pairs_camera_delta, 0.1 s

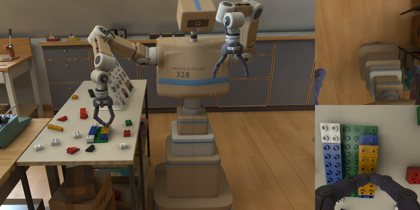R -253 92 1408, 3 93 38, 100 -4 2, 0, tips 0 -5 140, 0 8 144. L 328 -137 1307, 3 93 38, -100 2 2, 126, tips 0 75 146, 0 -74 147. Base. Camera 666, -3 -93 -38

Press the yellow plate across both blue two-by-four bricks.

R: position x=+0 y=+3 z=+1 thumb thumb_x=+0 thumb_y=+0 thumb_z=+4 index index_x=+0 index_y=+0 index_z=+2 | L: position x=+0 y=+0 z=+0 | base forward=+0 left=+0 turn_left=+0.0
